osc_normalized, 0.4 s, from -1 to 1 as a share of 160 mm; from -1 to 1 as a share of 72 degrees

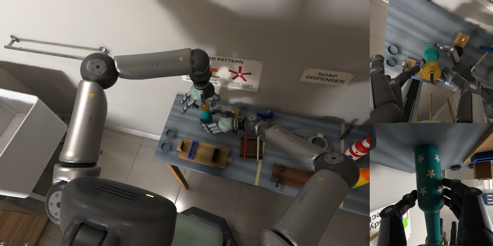R 587 74 92, 9 91 -42, -100 10 1, 47, tips 0 -35 144, 23 29 146, 0 30 146, -23 28 146. L 590 79 204, -1 0 -100, 40 -92 0, 47, tips 0 33 145, 23 -95 135, 0 -31 147, -23 -93 137. Base. Camera 115 -157 1050, 38 30 -88, 37 -92 -15

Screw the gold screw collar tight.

[0.000, 0.000, 0.000, 0.000, 0.000, 0.000, 0.49, 0.000, 0.000, 0.000, 0.000, 0.000, 0.000, 0.000, 0.000, 0.000, 0.000, 0.000, 0.000, -0.006, -0.004, -0.004, 0.000, 0.000, 0.663, 0.25, 0.000, 0.000, 0.000, 0.000, -0.028, -0.027, 0.000, 0.000, 0.000, 0.000, -0.032, -0.021, 0.000, 0.000, 0.000]
